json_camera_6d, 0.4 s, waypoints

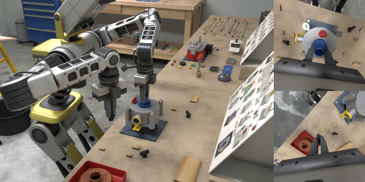R -92 79 1040, 0 89 45, 80 -27 54, 9. L 32 31 1238, 0 89 45, 38 -41 83, 31. Base. Camera 728, 0 -89 -45
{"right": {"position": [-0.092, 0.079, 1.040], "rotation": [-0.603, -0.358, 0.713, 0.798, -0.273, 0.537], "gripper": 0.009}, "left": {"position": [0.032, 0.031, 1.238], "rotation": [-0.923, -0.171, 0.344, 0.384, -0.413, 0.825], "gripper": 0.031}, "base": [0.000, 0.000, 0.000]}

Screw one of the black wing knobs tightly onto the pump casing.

{"right": {"position": [-0.092, 0.079, 1.040], "rotation": [-0.604, -0.353, 0.714, 0.797, -0.272, 0.539], "gripper": 0.000}, "left": {"position": [0.032, 0.033, 1.239], "rotation": [-0.921, -0.170, 0.352, 0.390, -0.410, 0.824], "gripper": 0.048}, "base": [-0.001, 0.000, 0.000]}
